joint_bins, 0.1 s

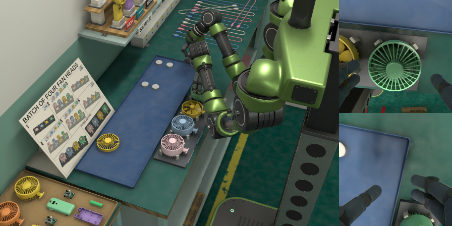R joints 37 18 112 31 -102 142, 500 -463 110, -1 0 -100, -96 -27 0, 42, tips 0 -29 145, 12 30 146, -12 30 146. L joints -54 34 83 22 -83 149, 412 -308 94, 1 0 -100, 0 -100 0, 103, tips 0 61 145, 12 -59 146, -12 -60 146. Torso joints 544. Base. Camera -18 1197 1348, 27 -68 -68, -93 -37 0

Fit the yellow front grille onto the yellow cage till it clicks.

125 138 109 131 132 118 76 128 122 130 128 131 129 128 132 129 136 126 138 133 118 125 208 128 128 128 128 128 128 128 128 128 128 128 128 128
